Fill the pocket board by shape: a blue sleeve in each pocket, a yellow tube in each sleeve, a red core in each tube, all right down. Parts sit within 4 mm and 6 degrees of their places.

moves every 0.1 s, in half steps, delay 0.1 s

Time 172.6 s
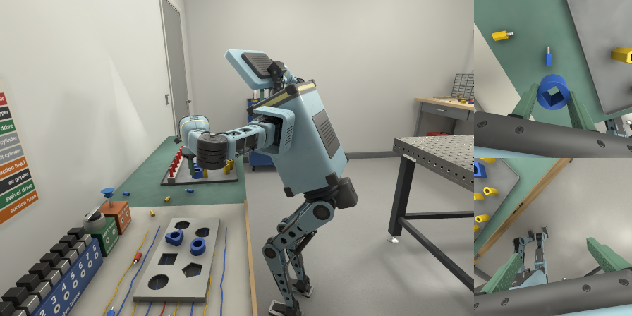C519 R541554659500600499549501587110e598535696 L449609509500600500557500582049e479562439

Re498500500 L480500361498506500500e602526456
L482500359498506500500e592520467
L484500359498506500500e583516477
L486500358498508500500e570514483
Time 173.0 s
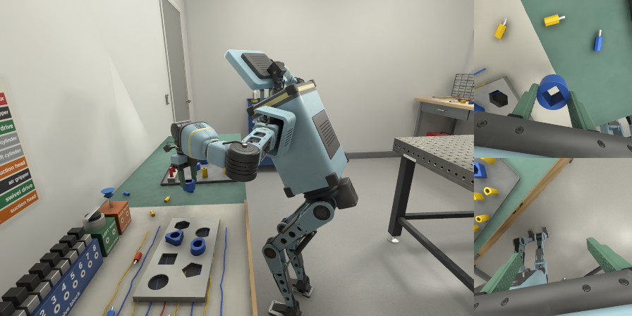C519 R541554659499600499549501587110e598536696 L446609479500600500561500579049e502567428

L486500358498508500500e559498489
L485500357498506500500e545486493
Re500500500 L488500358498506500500e534486495
L490498358498508502500e518492497
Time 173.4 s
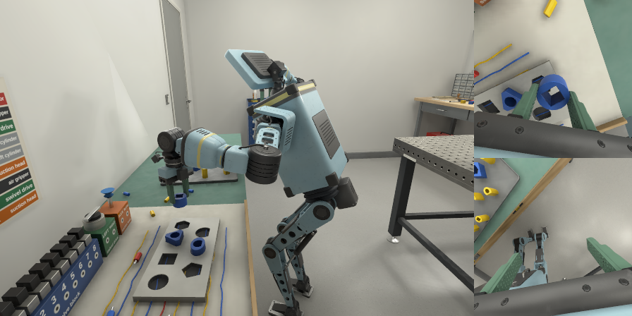C519 R541554659500600499549501587110e598536696 L443609448501600500565500576049e516567426

L489498356498508502500e508494499
L494502357498506500500e494498501
L494500359498506500500e482496503
L495500363496506501500e466492503
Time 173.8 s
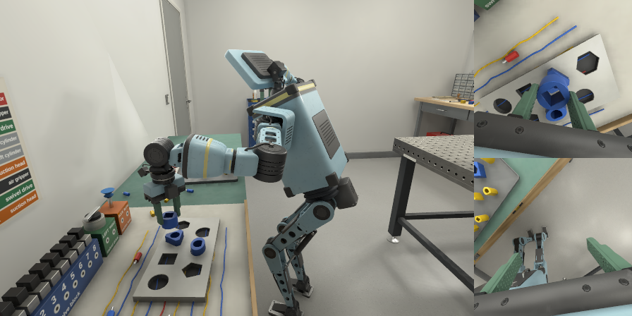C519 R541554659500600499549501587110e598536696 L442609417500600501569499572049e518567425

L496504371496506501500
L498520385496506501500
L499538401498506500500
L498540434498504498500
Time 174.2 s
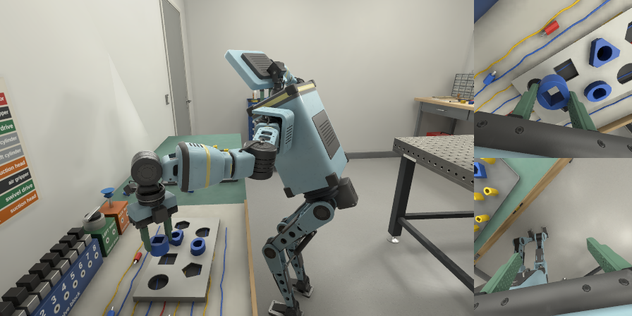C519 R541554659500600499549501587110e598536696 L443611390500600501572500569049e510565426

L495532466
L494518487
hold
hold
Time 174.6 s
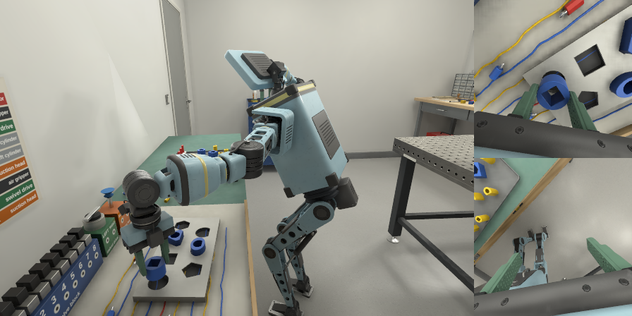C519 R541554659500600499549501587110e598536696 L443618380501600500573499568049e503565428

L500510500
L504520499
L504524499
L502522502
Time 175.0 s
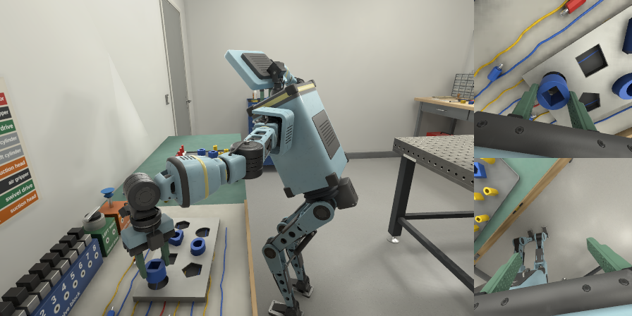C519 R541554659500600499549501587110e598536696 L443620380501600500573500568049e503565428

L500518502502500502500
L500514500
L500514500e500510500
L500514500e502512498
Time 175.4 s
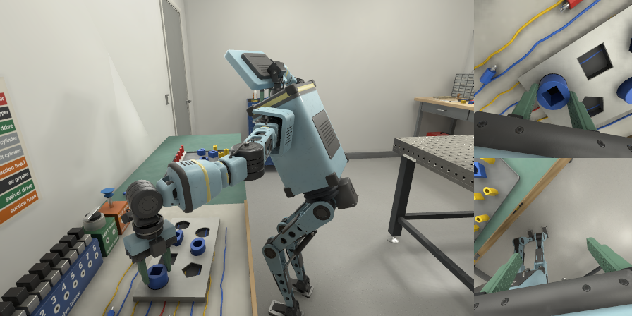C519 R541554659500600499549501587110e598536696 L443624380500600501573499568049e503566428

L500516500
L500514500
L500508500
hold
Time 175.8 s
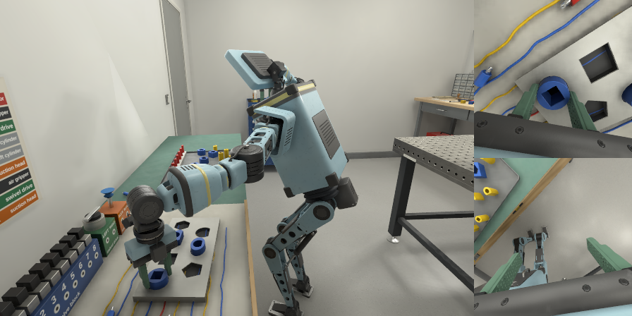C519 R541554659500600499549501587110e598536696 L443628380500600501573499568049e503568428

hold
L500502500500500500511
hold
hold
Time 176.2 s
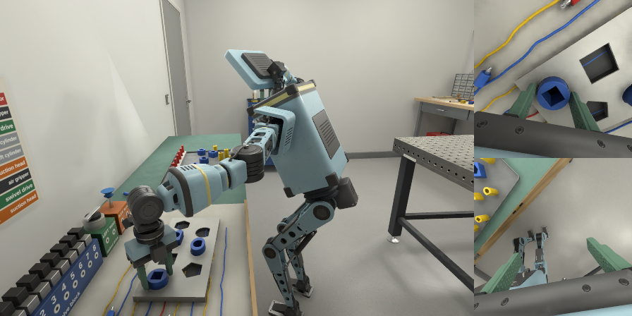C519 R541554659500600499549501587110e598536696 L443628380500600501573500568060e503568428

hold
L500498500
L500482500
L500462502500500500506
L500444514
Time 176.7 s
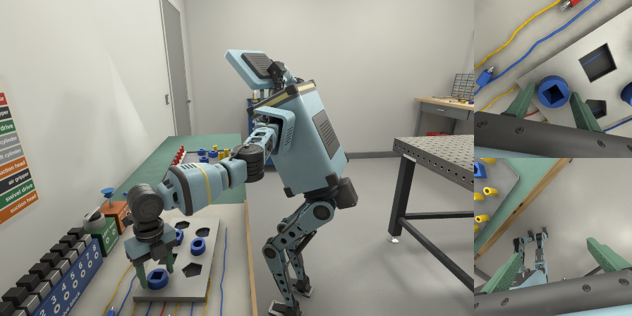C519 R541554659500600499549501587110e598536696 L443625380500600501573500568060e503568428

L499440531
L496460563e541500491
L495486596e551508490
L495498622500502500500e551510492
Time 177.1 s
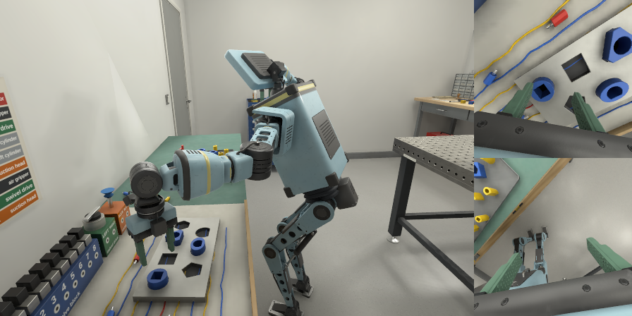C519 R541554659500600499549501587110e598536696 L443615390500600500573500568066e509565426

L496502638502502500500e536510494
L493502647e524510498
L493500649502502500500e506500499
L493502649e494504501
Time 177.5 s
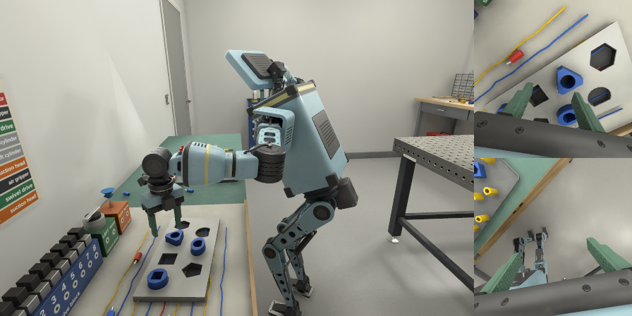C519 R541554659500600499549501587110e598536696 L441615419500600499574501567066e518567425

L493502649e480502501
L495502651e460500506
L493500651504502499500e451494508
L495504649e437498512
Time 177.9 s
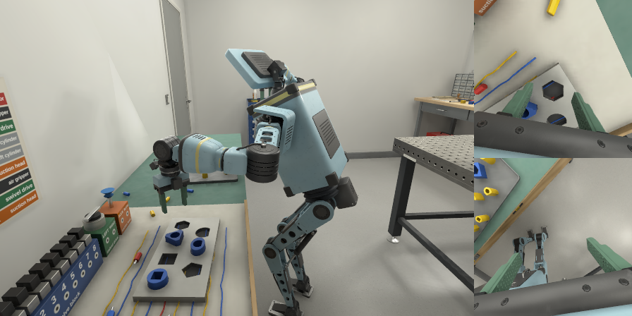C519 R541554659500600499549501587110e598535696 L440615451500600499575501566066e514567426

L493500651502502500500e424492518
L493502649e409488528
L495502649
L495500649502502500500
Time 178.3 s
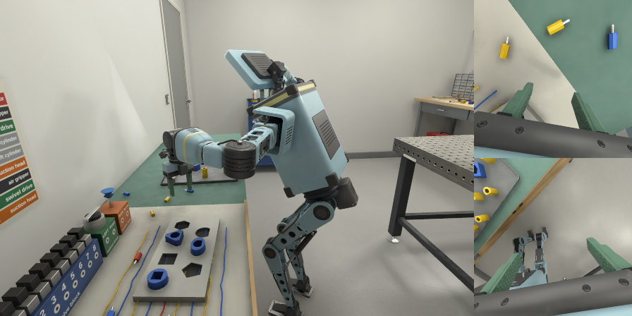C519 R541554659500600499549501587110e598536696 L438615483500600499575501566066e498566430

L495500647
L495500647
L494500645e391484590
L494500645500502500500
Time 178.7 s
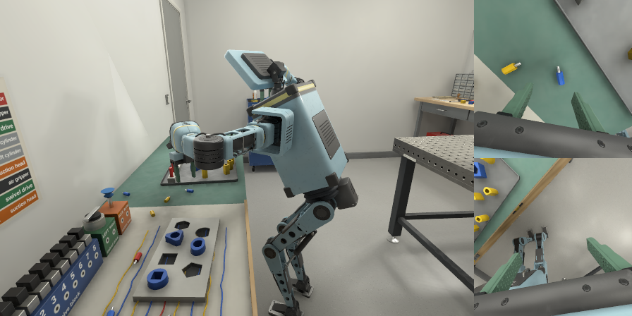C519 R541554659500600500549501587110e598536696 L437615515500600499576501565066e474563443

L492500645
L494502645
L494500645502502500500e431488630
L494500645
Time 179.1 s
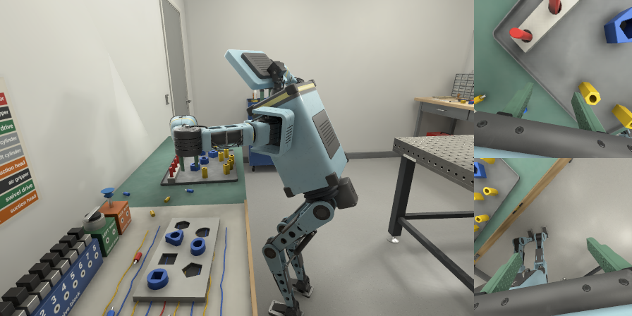C519 R541554659500600500549501587110e598536696 L435615546500600499577501564066e453561468

L494500641500502500500
L495508624
L494514604
L494522568502502502500
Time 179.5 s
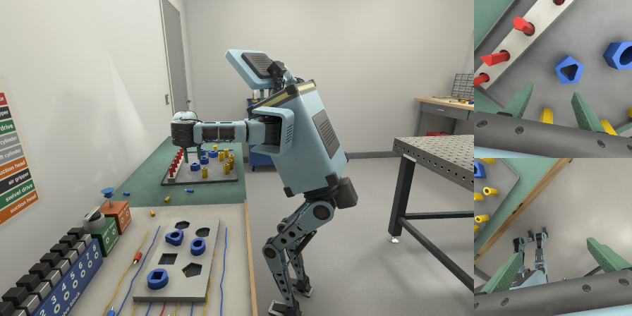C519 R541554659500600500549501587110e598536696 L434616575500600498577501563066e443559496

L497524533
L497516509
L498506500
hold
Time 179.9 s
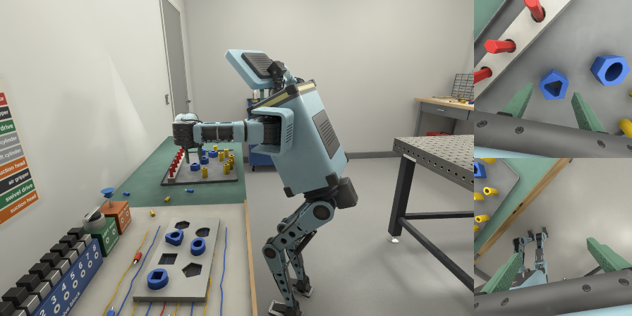C519 R541554659500600500549501587110e598536696 L434620582500600499578501563066e442562506

hold
L498510498
L500522498
L500528498
L500528500e500506500
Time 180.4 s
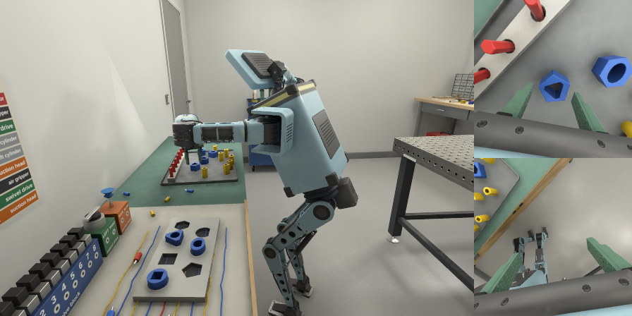C519 R541554659500600499549501587110e598536696 L434623581500600499578501563066e442563505

L500522500
L500514500
hold
hold
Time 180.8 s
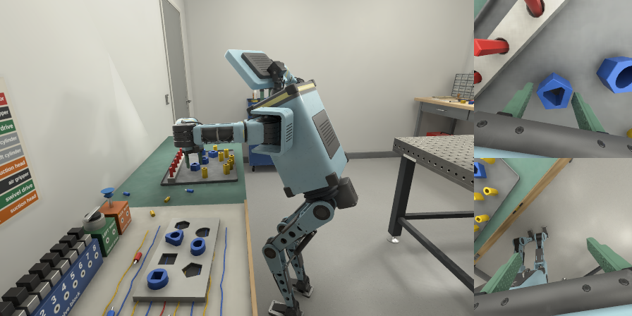C519 R541554659500600499549501587110e598536696 L434627581500600499578501563066e442564506

L500500500500500500477
hold
hold
hold
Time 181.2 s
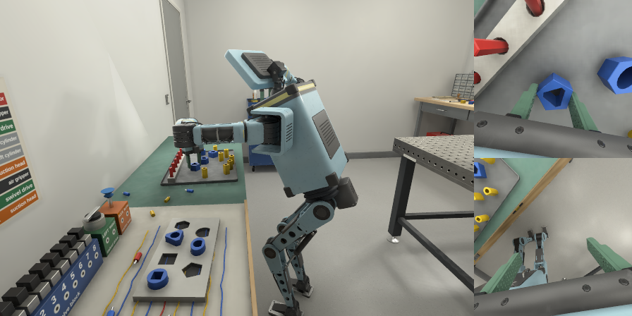C519 R541554659500600499549501587110e598536696 L434628581500600499578501563051e442564506

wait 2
L501482496500500500490
L502460488
L504428463500504500500
L509412430500508500500
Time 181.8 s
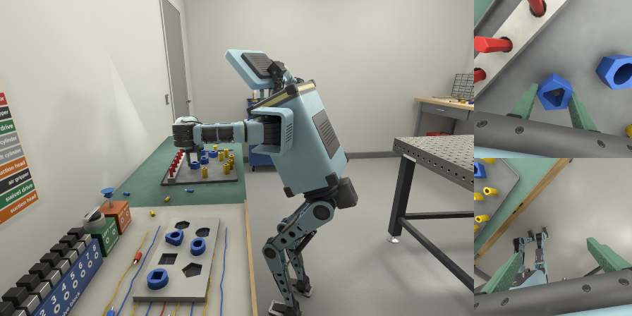C519 R541554659500600499549501587110e598536696 L434623580499600499578501563051e442563504

L514430395500510500500
L518464370500512498500
L518488357500514498500
L520496355498514498500e558504367
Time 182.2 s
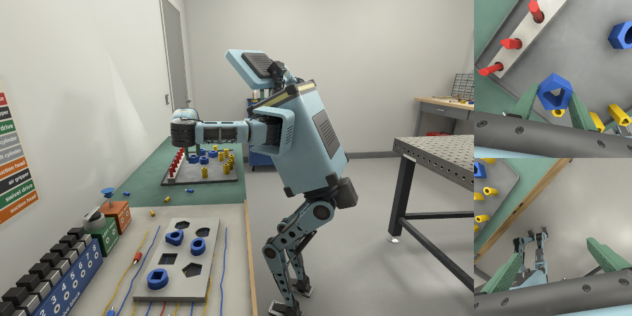C519 R541554659500600499549501587110e598536696 L437610560499600500582501557051e446558483

L519500353498514498500e572506369
L519500353500514498500e589512373
L521502353500514498500
L520500355498514500500
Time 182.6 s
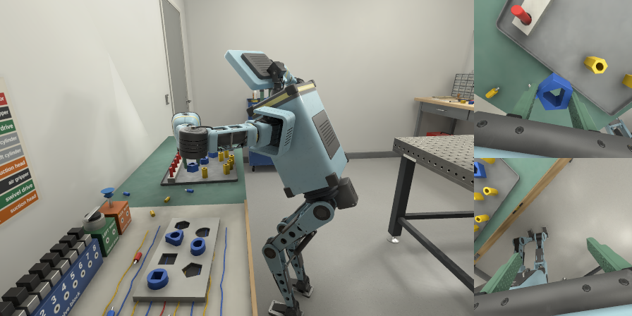C519 R541554659500600499549501587110e598536696 L441609528500600500588500548051e462560454

L520502355498514500500
L519500353500516500500
L519500353500516500500e629526433
L519500353498514500500e624526454
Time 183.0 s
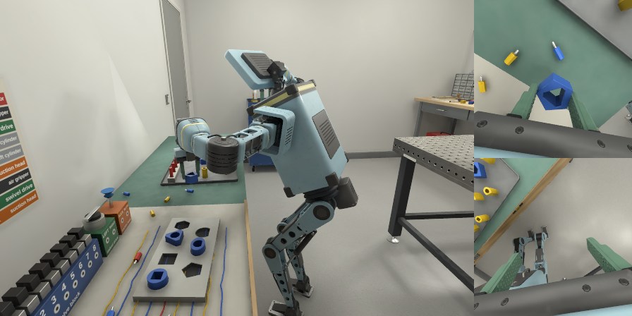C519 R541554659500600499549501587110e598536696 L445609497499600500593500538051e489564434

L517500354498514500500e616524467
L518500355498514500500e608506479
L518500355498514500500e595492487
L518500355498514500500e584492493
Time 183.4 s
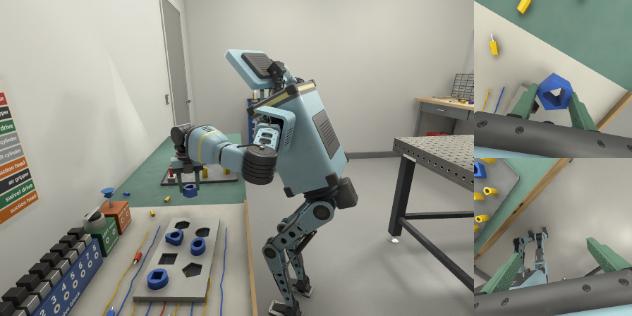C519 R541554659500600499549501587110e598536696 L450609466500600500596500528051e515568426

L519500353498514500500e570476497
L519500353498514500500
L517500354498514500500
L517500354498514500500e516496501
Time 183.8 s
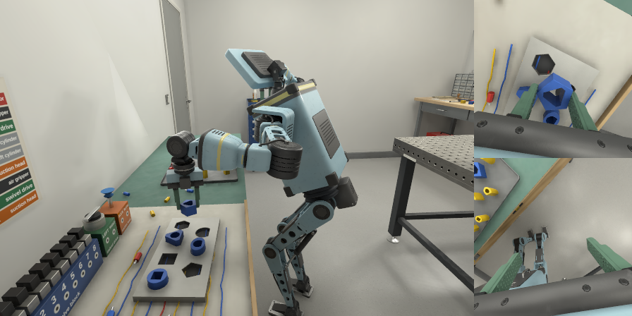C519 R541554659500600500549501587110e599535696 L454609434500600500599500517051e530564425

L517500352498514500500e504496501
L517500354498514500500e490496500
L516498356498514500500e476494500
L515500362498512500500e455492497
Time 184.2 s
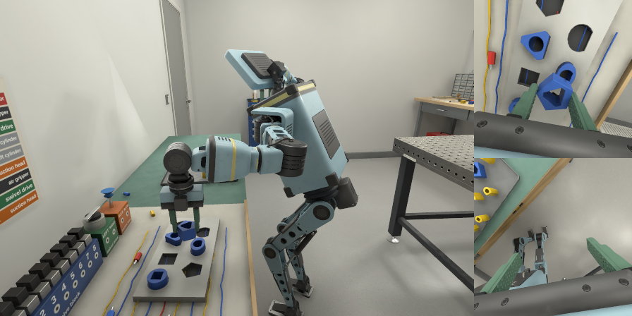C519 R541554659500600499549501587110e598536696 L459609403500600501600500507051e532563425

L513504378496510499500e447494498
L510510399496510499500
L506518432
L502522463498504500500
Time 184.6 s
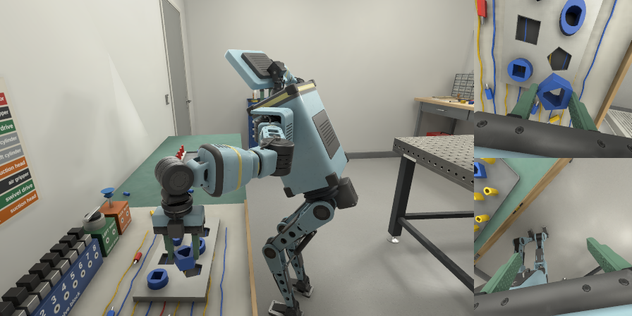C519 R541554659500600499549501587110e598536696 L463610377500600501600500498051e522562425

L498516486
L497506496
hold
hold
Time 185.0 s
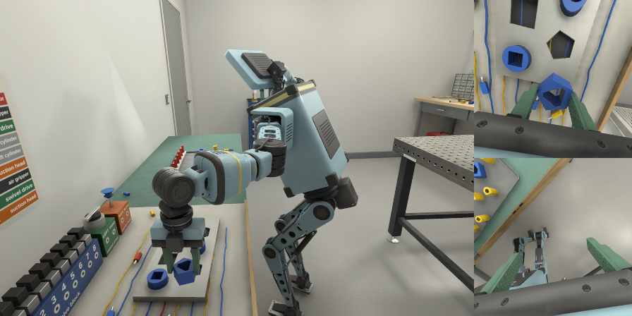C519 R541554659500600499549501587110e598536696 L463613372500600501600500496051e519563425

hold
B502496500
B506488500
B511480500
B515474500
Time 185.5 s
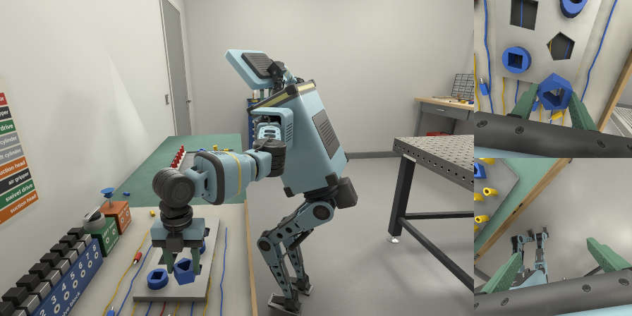C519 R541553661500600500549500587110e598536698 L463614374500600501600500496051e519563427

B516473500
B514476500
B510482500
B504491500
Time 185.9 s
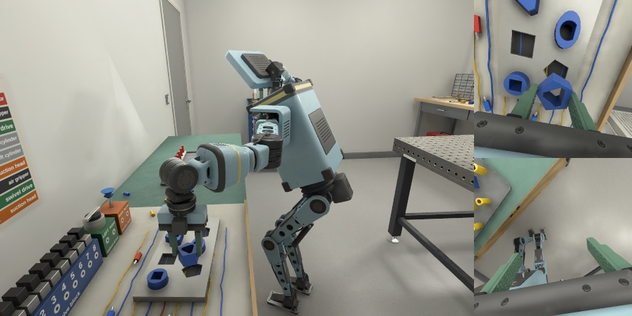C519 R541554675500600499549501587110e598536711 L463613388500600500600500496051e518563440

hold
hold
hold
hold
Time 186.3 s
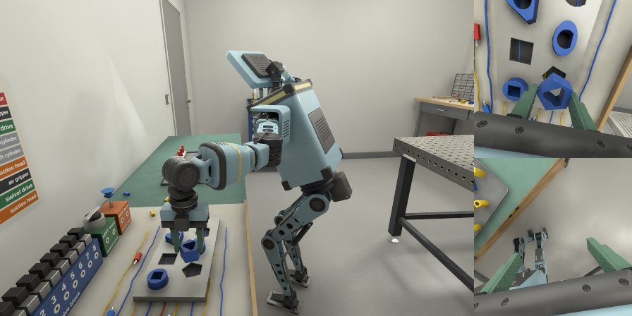C519 R541554677500600499549501587110e598536714 L463614389500600500600500496051e519563443

hold
hold
hold
hold
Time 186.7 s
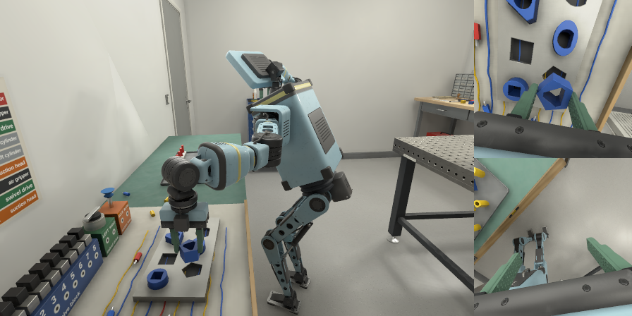C519 R541554677500600499549501587110e598536714 L463613390500600500600500496051e519563443

hold
L500520502
L500538502
L500540500
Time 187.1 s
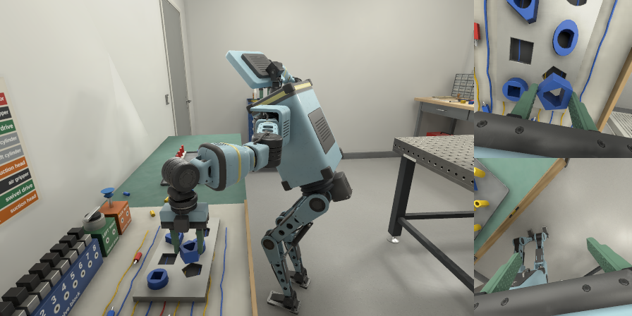C519 R541554677500600499549501587110e598536714 L463615390500600500600500496051e519563443

L498532500
L498516502
L500504502
hold
